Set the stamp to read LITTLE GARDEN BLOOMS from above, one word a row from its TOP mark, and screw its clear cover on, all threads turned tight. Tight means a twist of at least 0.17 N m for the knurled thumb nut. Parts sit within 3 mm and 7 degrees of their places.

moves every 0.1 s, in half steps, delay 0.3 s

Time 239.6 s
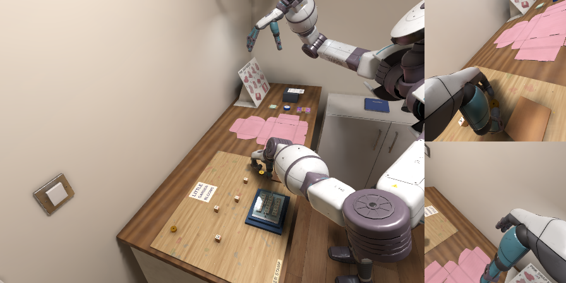C534 R559569554499600500402499518119t521486652i530630654m506630655e646587616 L544695462501600501553500415020t524470633i525413635m508446593e578615331

hold
Li501504500
Li501504500
Li501504500
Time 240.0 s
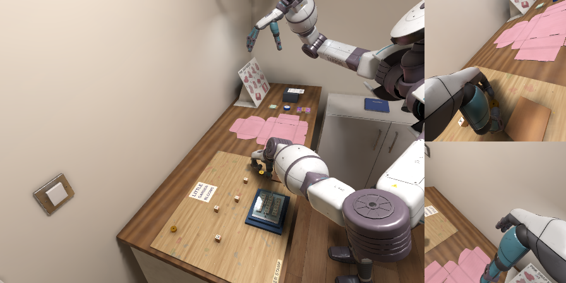C534 R559569555499600500402499518119t521486652i530630654m506630655e646587616 L544695463501600501553500415015t524466633i525416635m508446593e578615331

Lt500499500i500504500
Lt500498500i500504500
Lt500497500i500504500
Lt500497500i500504500
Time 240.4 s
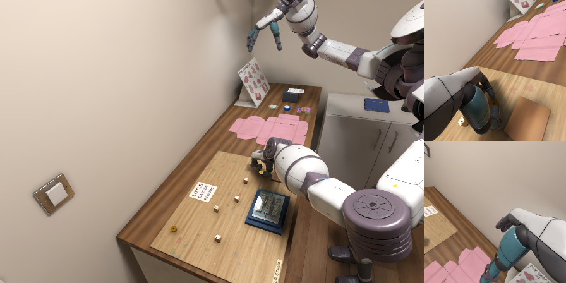C534 R559569555499600500402499518119t521486652i530630654m506630655e646587616 L544695463501600501553500415010t524464633i526421635m508446593e578615331

Lt500497500i501504501
Lt500501500i500501500
Lt500499498i500502498m500500498
Lt500497498i500504497m500501496
L500498500t501495498i501504498
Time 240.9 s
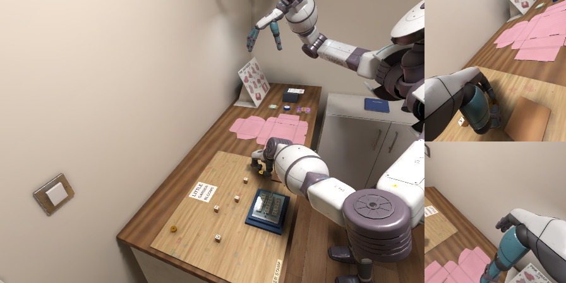C534 R559569555499600500402499518119t521486652i530630654m506630655e646587616 L544695463501600501553500415007t524462634i527424636m508446593e578615331

L500482500t501494498i501505498m500500496
L500464500m500500496
L502442496t500494498i501506498m500500496
L503428488500496500500m500500496
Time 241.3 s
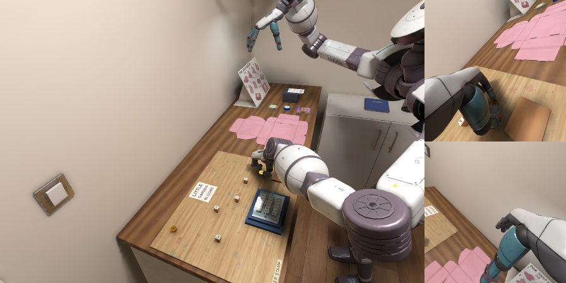C534 R559569555499600500402499518119t521486652i530630654m506630655e646587616 L544695462501600501553500415007t524463633i527424635m508447590e578614330

L503428462500484500500m500500496e523464464
L504442432500472500500e542470444
L506464401500462500500m500500496e563480424
L509490378500452500500e580490416
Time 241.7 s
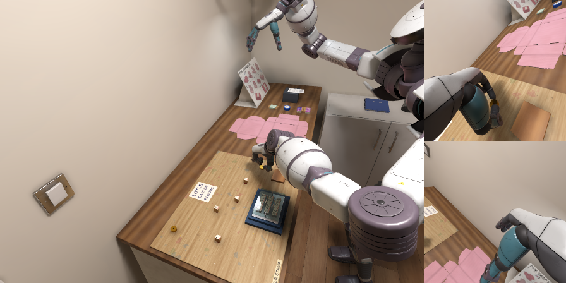C534 R559569555499600500402499518119t521486652i530630654m506630655e646587616 L544681461501600501555500417007t525463633i527424635m508446585e580608326

L508502369500448500500e591494416
L508504376500450500500m500498498e589492426
L507514410498464499500
L503524450498480499500
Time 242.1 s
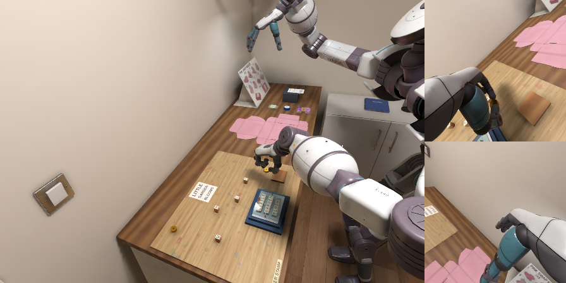C534 R559569555499600500402499518119t521486652i530630654m506630655e646587616 L546675438501600501578500438007t525463633i527424636m508446580e597605308

L499518480498490499500
hold
hold
hold
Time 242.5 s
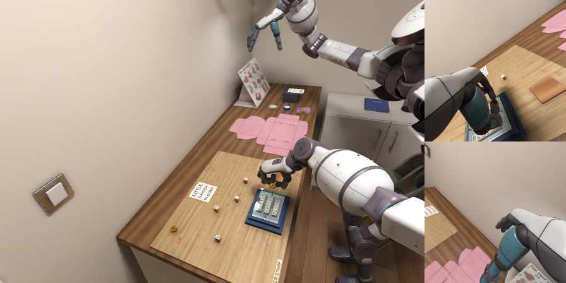C534 R560569555499600500402499518119t521486652i530630654m506630655e646587616 L548678421501600502591500458008t525463633i527424636m508444579e607605301

hold
L502504501499500502500
L502508501498498504500
L502508501
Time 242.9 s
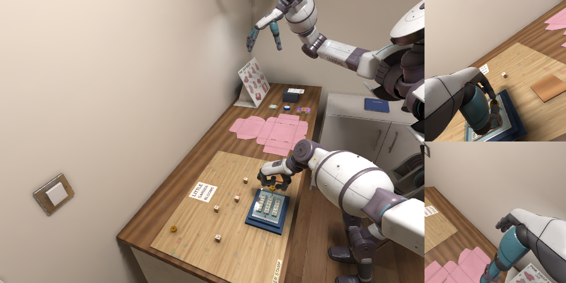C534 R559569555499600500402499518119t521486652i530630654m506630655e646587616 L547679421501600501591500458008t525463633i527424636m508444579e607605301

L501506503
L501504503
L500502500
L499502497
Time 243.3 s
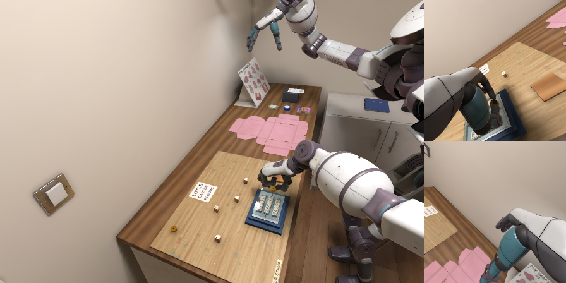C534 R559569555499600500402499518119t521486652i530630654m506630655e646587616 L548680421499600500591501459008t525463633i527424636m508444579e606606302

hold
L501502498
L502500501
hold
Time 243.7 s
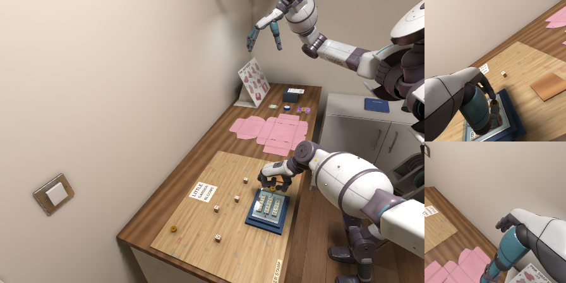C534 R559569555499600500402499518119t521486652i530630654m506630655e646587616 L548681421499600500591501459008t525463633i527424636m508444579e606606302

L499500502
L499502502
L500504500
L500506500
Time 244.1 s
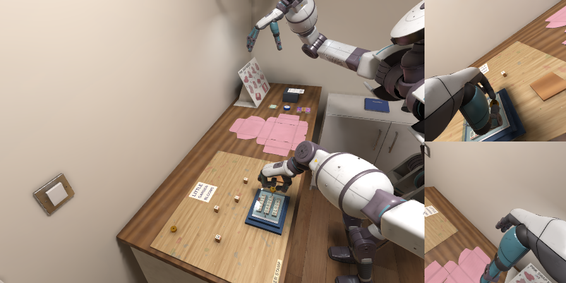C534 R559569555499600500402499518119t521486652i530630654m506630655e646587616 L548681421499600500591501459008t525463633i527424636m508444579e606606302

L500506500
L500504500
hold
hold
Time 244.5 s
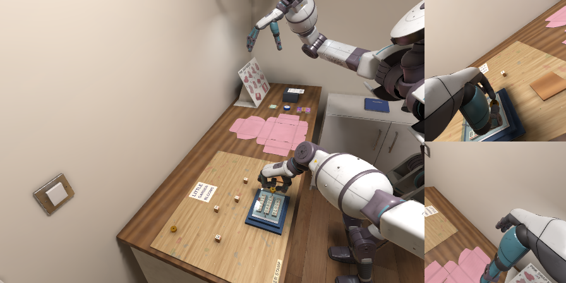C534 R559569555499600500402499518119t521486652i530630654m506630655e646587616 L548682421499600500591501459008t524463633i527424636m508444579e606607302

hold
Lt500497499i500503498
Lt501500500i500501500
Lt500501500i500499500
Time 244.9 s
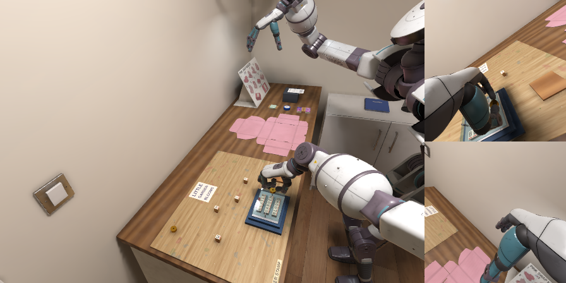C534 R559569555499600500402499518119t521486652i530630654m506630655e646587616 L548682421499600500591501459008t524462633i527425635m508444579e606607302

Lt500501500
Lt500502500i500498500
Lt500503500i500495500m500501504
Lt500506501i499492500m500500507
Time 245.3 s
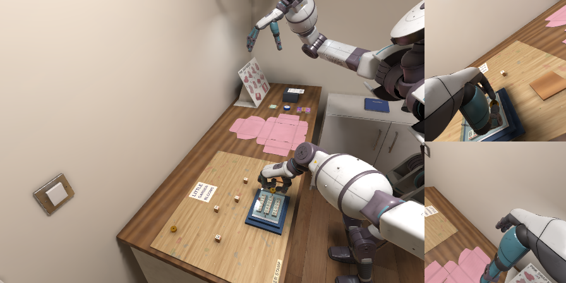C534 R559569555499600500402499518119t521486652i530630654m506630655e646587616 L548682421499600500591501459008t525463633i527424636m508444579e606607302

Lt500507500i499491500m500500507
Lt500505500m500500508
Lm500500507
Lm500501506
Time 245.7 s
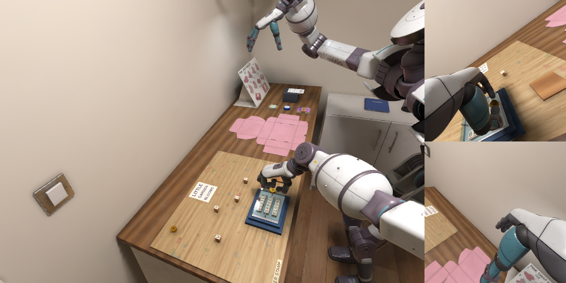C534 R559569555499600500402499518119t521486652i530630654m506630655e646587616 L548682421499600500591501459015t525467634i526418635m508445584e606607302

hold
hold
L500498500t500499500
L500490500
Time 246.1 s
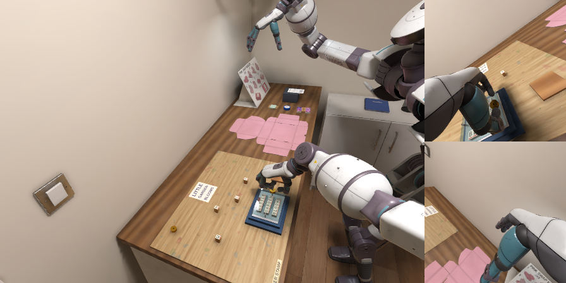C534 R559569555499600500402499518119t521486652i530630654m506630655e646587616 L548682421499600500591501459021t525471634i526414636m508446592e606607302

L500474500
L477468493500494500500
L439476481501482498500
L404486471501474498500e476492516
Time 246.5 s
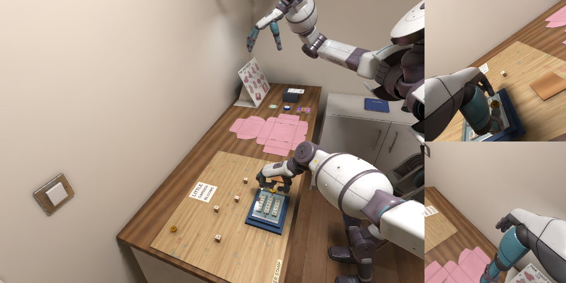C534 R559569555499600500402499518119t521486652i530630654m506630655e646587616 L548679421499600500591501459020t524470634i526414636m508446592e606606302

L384494466500470500500e469492522
L379498463500468500500e465498527
L381500464500468500500e462504530
L381500462499468502500e461504532
